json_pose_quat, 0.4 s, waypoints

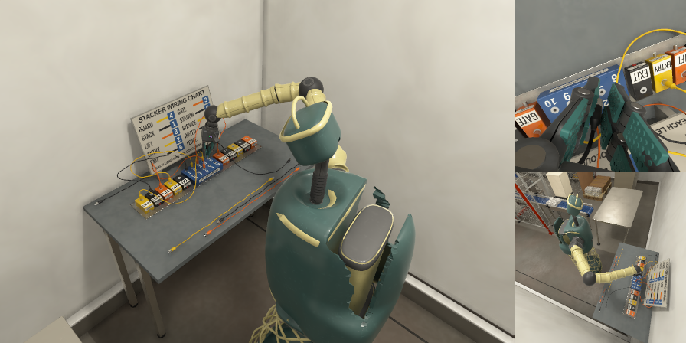R 817 -350 1051, 14 15 -98, 68 70 20, 14. Base. Camera -263 829 2212, 42 -65 -63, -83 -55 1
{"arm": {"position": [0.817, -0.350, 1.051], "rotation": [0.037, 0.374, 0.922, 0.095], "gripper": 0.014}, "base": [0.000, 0.000, 0.000]}

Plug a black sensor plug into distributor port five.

{"arm": {"position": [0.870, -0.434, 1.041], "rotation": [0.158, 0.208, 0.965, -0.008], "gripper": 0.000}}
